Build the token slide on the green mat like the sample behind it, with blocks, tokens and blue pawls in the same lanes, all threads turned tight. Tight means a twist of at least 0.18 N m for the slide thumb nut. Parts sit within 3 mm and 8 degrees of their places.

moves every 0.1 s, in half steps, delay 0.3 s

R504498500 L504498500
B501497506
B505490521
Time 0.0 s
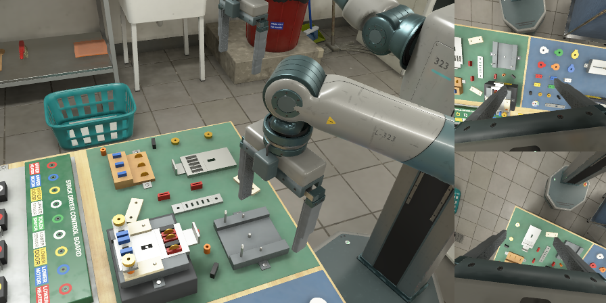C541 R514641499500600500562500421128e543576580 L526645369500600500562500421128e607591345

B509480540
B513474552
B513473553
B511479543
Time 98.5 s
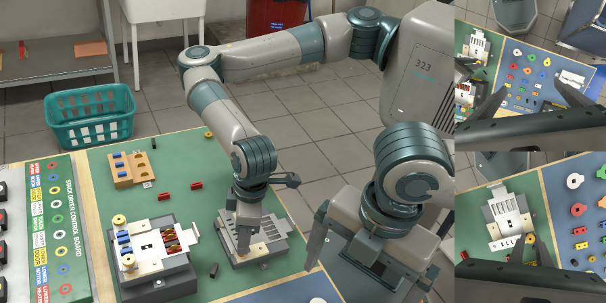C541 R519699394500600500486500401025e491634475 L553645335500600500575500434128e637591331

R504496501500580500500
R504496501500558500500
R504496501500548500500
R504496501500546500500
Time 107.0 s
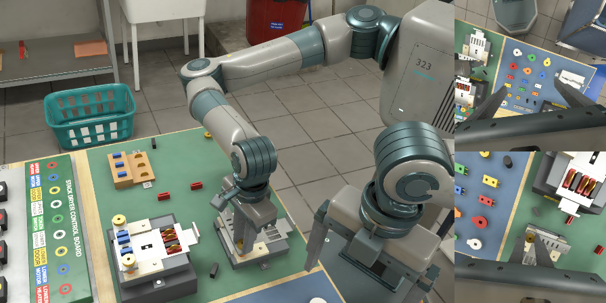C541 R519699394500600500447500585023e493642474 L553645335500600500575500434128e637591331

R502496501500602500500
R502496501500622500500
R502496501500632500500
R502496501500634500500
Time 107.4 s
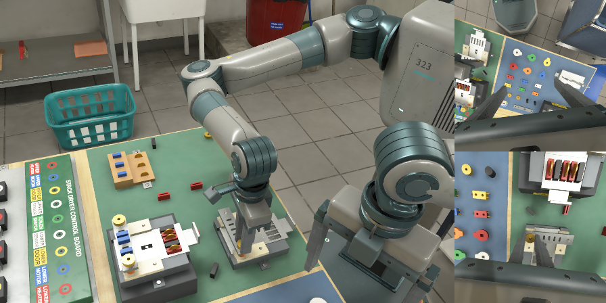C541 R519699394500600500474500597023e493643474 L553645335500600500575500434128e637591331

R502496501500628500500
R501496503500592500500
hold
hold
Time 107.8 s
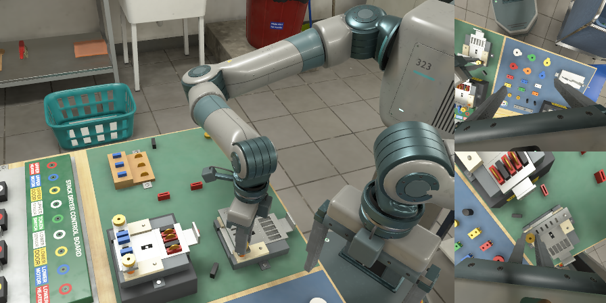C541 R519699394500600500544500590023e494647474 L553645335500600500575500434128e637591331

hold
hold
R503496503500484500511
R503496503500464500500
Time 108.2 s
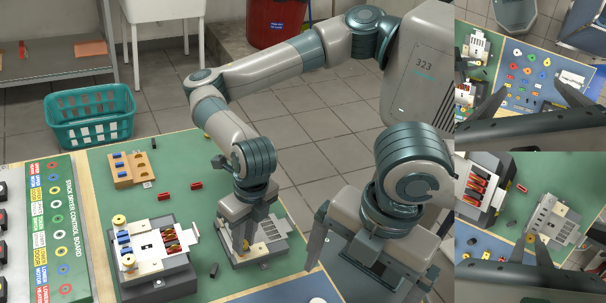C541 R519699394500600500576500565023e495649474 L553645335500600500575500434128e637591331

R504498501500426500500
R502500501500396500500
R503498499500372500500
R502498501500364500500
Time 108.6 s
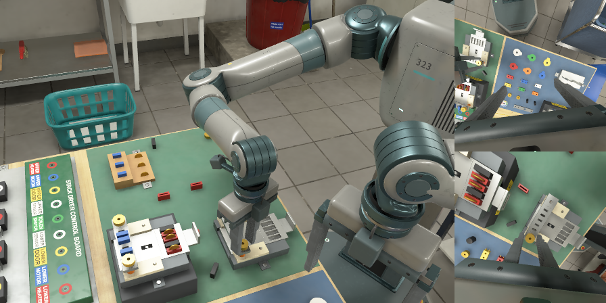C541 R519699394500600500573500568034e495648474 L553645335500600500575500434128e637591331

R502498501500360500500e494476500
R502498501500360500500
R502496501500360500500
R504498501500360500500
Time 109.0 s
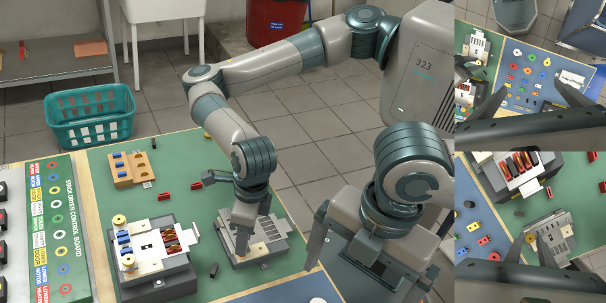C541 R519699394500600500514500599034e494645474 L553645335500600500575500434128e637591331

R502498501498360499500
R501498503498360499500
R501498503500360500500
R501498503500360500500
